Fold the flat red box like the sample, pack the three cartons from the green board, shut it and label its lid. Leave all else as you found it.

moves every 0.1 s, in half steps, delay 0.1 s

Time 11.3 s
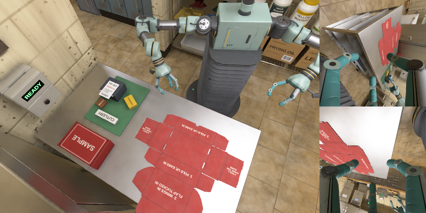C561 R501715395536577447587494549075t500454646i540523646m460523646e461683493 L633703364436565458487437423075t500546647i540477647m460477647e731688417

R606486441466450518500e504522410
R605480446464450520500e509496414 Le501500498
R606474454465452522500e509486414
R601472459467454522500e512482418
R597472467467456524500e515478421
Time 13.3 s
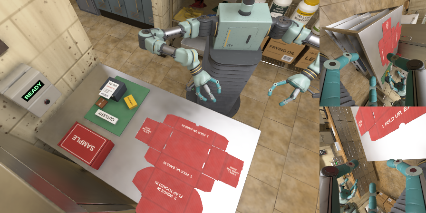C561 R554703373552565444506563578075t500454646i540523646m460523646e470673452 L633703364436565458487437423075t500546647i540477647m460477647e731687417

B505499494
B514498483
B525496469
B535494457
B544493447
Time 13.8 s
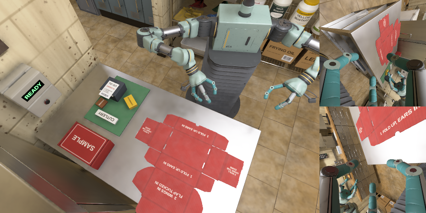C561 R545703371548564441510563577075t500454646i540523646m460523646e467673453 L624702357434564462483437424075t500546647i540477647m460477647e726687406

B549492441
B550491439
B548491440
B544492445
B537493454
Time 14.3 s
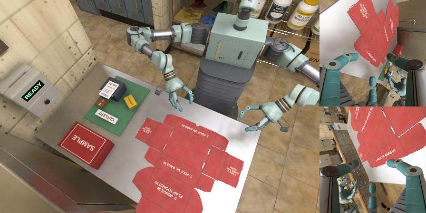C561 R511704362535565432527563573075t500454646i540523646m460523646e453673460 L585703331427565477466438430075t500546647i540477647m460477647e697687360

B527495467
B516497480
hold
hold
hold
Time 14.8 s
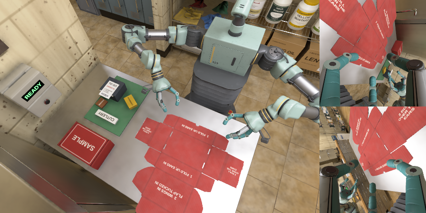C561 R496703362529564429533563571075t500454646i540523646m460523646e446673466 L567703325426565483460437433075t500546647i540477647m460477647e678687339

hold
hold
hold
hold
hold
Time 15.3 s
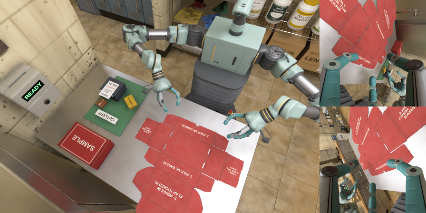C561 R497704361529565429533562571075t500454646i540523646m460523646e447673465 L568703324426565483461437433075t500546647i540477647m460477647e678687339

hold
hold
hold
hold
R501508502 L502508501
